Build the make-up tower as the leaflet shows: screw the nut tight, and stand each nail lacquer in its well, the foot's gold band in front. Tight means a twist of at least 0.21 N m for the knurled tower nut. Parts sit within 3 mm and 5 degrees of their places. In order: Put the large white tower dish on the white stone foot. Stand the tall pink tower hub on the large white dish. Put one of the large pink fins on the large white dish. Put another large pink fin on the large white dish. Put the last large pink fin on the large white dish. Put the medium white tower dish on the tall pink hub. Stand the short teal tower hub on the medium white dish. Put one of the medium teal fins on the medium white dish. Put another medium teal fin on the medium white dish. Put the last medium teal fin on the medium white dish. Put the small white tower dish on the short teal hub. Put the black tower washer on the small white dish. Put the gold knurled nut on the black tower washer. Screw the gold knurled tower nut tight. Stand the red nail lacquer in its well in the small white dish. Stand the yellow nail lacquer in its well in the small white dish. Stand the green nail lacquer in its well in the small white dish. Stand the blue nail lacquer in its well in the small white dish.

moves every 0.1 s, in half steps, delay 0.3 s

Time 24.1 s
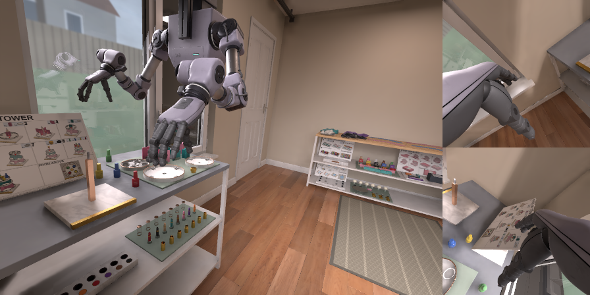C514 R358515495500600500446500416096t515488623i526605624m505606625r484606622l460602603e368502589 L474536369500600500554500584096t515512623i526395624m505394625r484394622l460398603e514501464

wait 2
Rr501490501l500498501
Rr504458494l505476507
Rr505437467l511447495
Rr503451447l512441467
Rr501479455l507464454
Rl501491467
Rr500500493l499502486
Rl500501494
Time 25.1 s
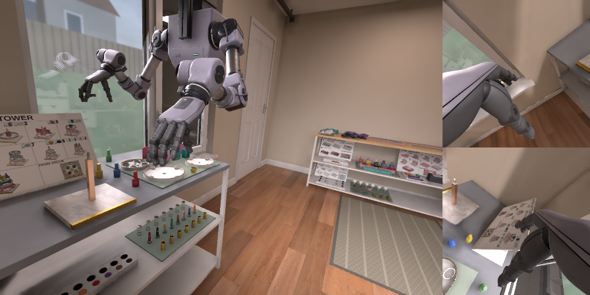C514 R358515495500600500446500416096t515488623i526605624m505606625r489540579l473539585e368502589 L474536369500600500554500584096t515512623i526395624m505394625r484394622l460398603e514501464

hold
Lr501511501l500502501
Lr504542494l505524507
Lr505563467l511553495
Lr503549448l512559467
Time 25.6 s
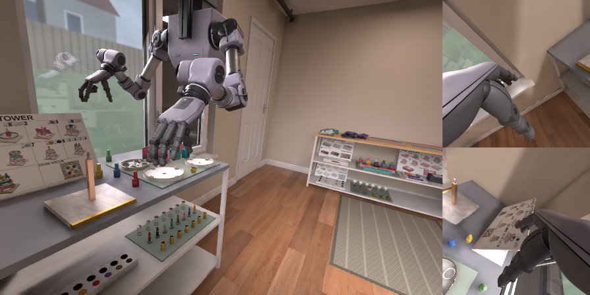C514 R358515495500600500446500416096t515488623i526605624m505606625r489540566l473538560e368502589 L474536369500600500554500584096t515512623i526395624m505394625r484394622l460398603e514501464

Lr501520458l507536454
Lr500503480l501509467
Lr500501493l499498486
Lr500500495l500499494
B498502497
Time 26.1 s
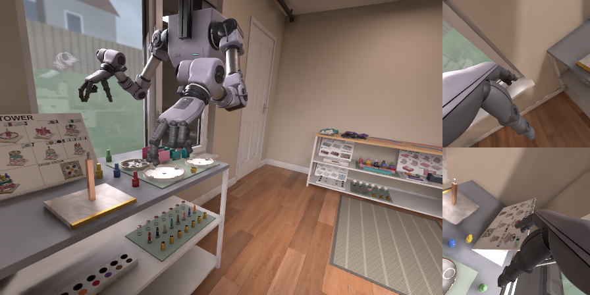C514 R358515495500600500446500416096t515488623i526605624m505606625r489540566l473538560e368502589 L474536369500600500554500584096t515512623i526395624m505394625r489460572l473464569e514501464

B494509491
B487518481
B481528471
B475536461
B471544454
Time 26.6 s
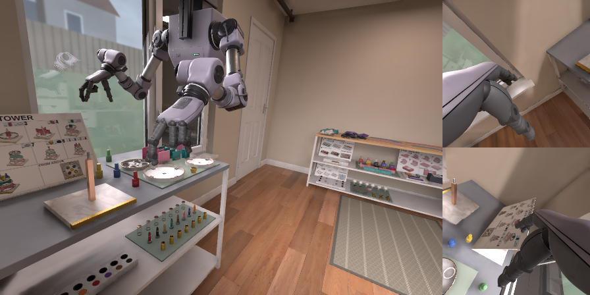C514 R359515497500600500445500417096t515488623i526605624m505606625r489540566l473538560e373502591 L474536369500600500555500583096t515512623i526395624m505394625r489460566l473462560e516501463

B467550448
B464556442
B462558440
B462558439
B462558440
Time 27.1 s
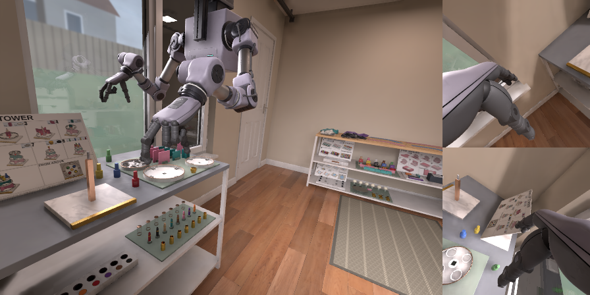C514 R378515514500600500432500426096t515488623i526605624m505606625r489540566l473538560e409502606 L471536369500600500568500574096t515512623i526395624m505394625r489460566l473462560e528501455

B464556442
B465553444
B469548449
B473541457
B478533465
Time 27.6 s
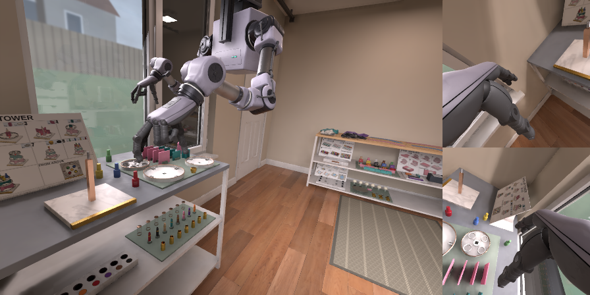C514 R408515531500600500418500442096t515488623i526605624m505606625r489540566l473538560e457502615 L468536370500600500582500558096t515512623i526395624m505394625r489460566l473462560e541501442

B483525473
B489515484
hold
hold
hold
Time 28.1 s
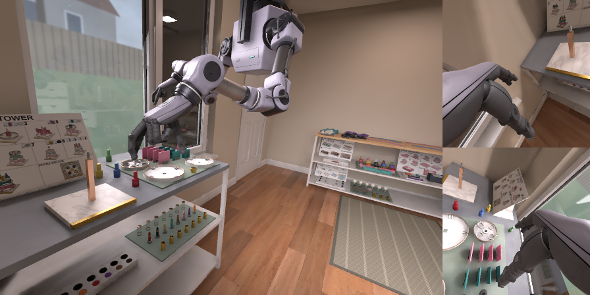C514 R427515539500600500411500454096t515488623i526605624m505606625r489540566l473538560e483502615 L466536371500600500589500546096t515512623i526395624m505394625r489460566l473462560e547501434

hold
hold
hold
hold
R502500499
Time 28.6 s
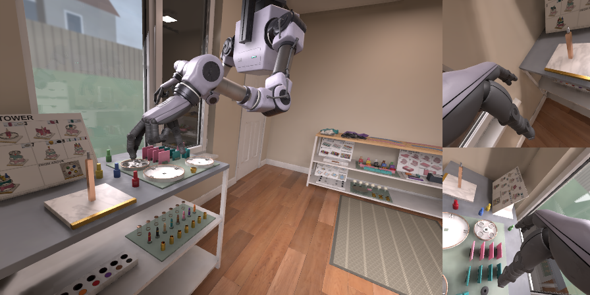C514 R428515539500600500411500454096t515488623i526605624m505606625r489540566l473538560e483502615 L465536371500600500589500546096t515512623i526395624m505394625r489460566l473462560e547501434

R505502494496500498500
R514504485490498497500
R525506477484498492500
R535508467477498489500
R542506459469498485500
R554504451461500481500
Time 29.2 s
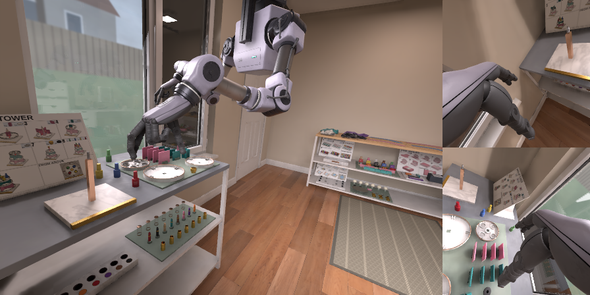C514 R430515537502600496411499453096t515488623i526605624m505606625r489540566l473538560e486503615 L465536371500600500589500546096t515512623i526395624m505394625r489460566l473462560e547501434

R563498447455502476500
R570490444450504472500
R575478443442506465500
R576464445435512458500
R570450454430518452500
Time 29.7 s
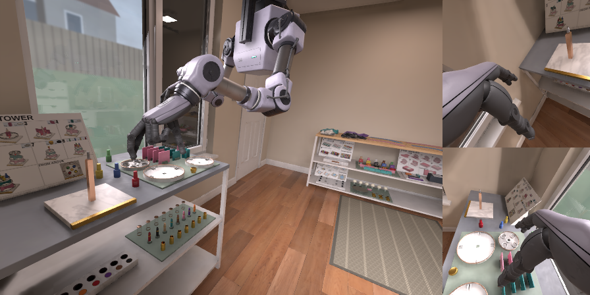C514 R444516524517592465411499454096t515488623i526605624m505606625r489540566l473538560e496506616 L465536371500600500589500546096t515512623i526395624m505394625r489460566l473462560e547501434

R560438466427524444500
R543428481424532437500
R522422499419540430500
R499422523416548422500
R470430551417552420500
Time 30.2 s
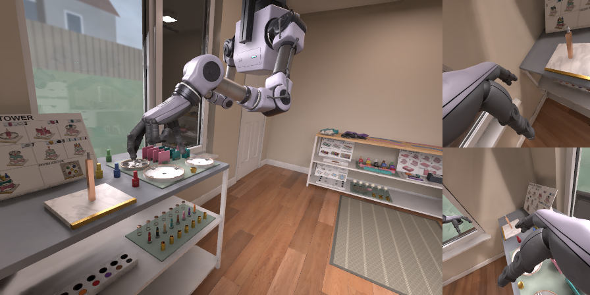C514 R462502511537545419407512465096t515488623i526605624m505606625r489540566l473538560e516507619 L465536371500600500589500546096t515512623i526395624m505394625r489460566l473462560e547501434

R446444579416560418500
R423462608414566416500
R411486632414572416500
R402510651416574418500
R404532657416574422500
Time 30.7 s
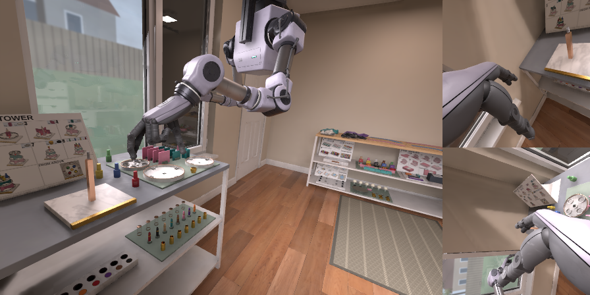C514 R455481522495462408419556481096t515488623i526605624m505606625r489540566l473538560e539501621 L465536372500600500589500546096t515512623i526395624m505394625r489460566l473462560e547501434

R415554651421572429500e522504479
R428574639423568432500e510512473
R444594620426562433500e496518474
R458604592432554433500e484522475
R473610562432548433500
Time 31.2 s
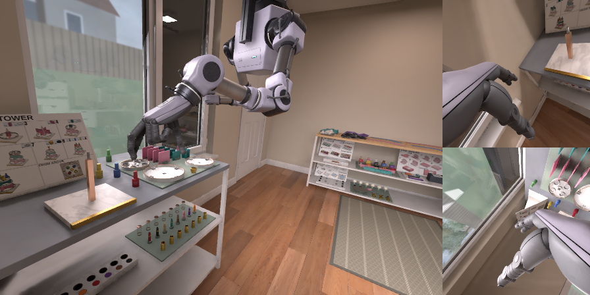C514 R428487561420446473455583468096t515488623i526605624m505606625r489540566l473538560e546499620 L465536372500600500589500546096t515512623i526395624m505394625r489460566l473462560e547501434

R485614531431542432500
R495610496433534435500
R500600466431528436500
R502586439430524437500
R506570416429520440500
